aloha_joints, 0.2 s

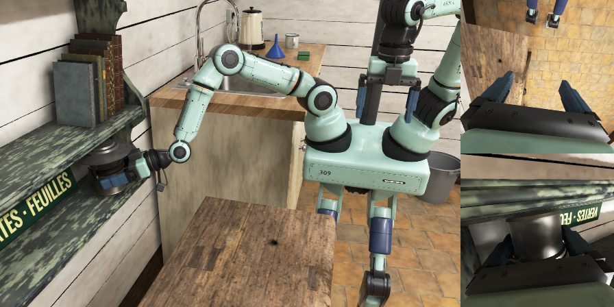R joints 61 39 13 95 13 -52 -20, 316 -730 833, 43 -86 -27, 89 45 0, 94. L joints -44 16 -1 87 -20 85 45, 297 -6 1092, 0 0 -100, 0 100 0, 94. Torso joints 291. Camera 1204 -116 1401, -87 -24 -44, -27 96 1
[-0.773, 0.282, -0.022, 1.514, -0.344, 1.490, 0.779, 1.00, 1.073, 0.683, 0.232, 1.659, 0.226, -0.903, -0.348, 1.00, 0.291]

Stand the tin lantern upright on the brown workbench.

[-0.773, 0.281, -0.022, 1.515, -0.344, 1.490, 0.779, 1.00, 1.071, 0.706, 0.229, 1.649, 0.217, -0.917, -0.341, 1.00, 0.291]
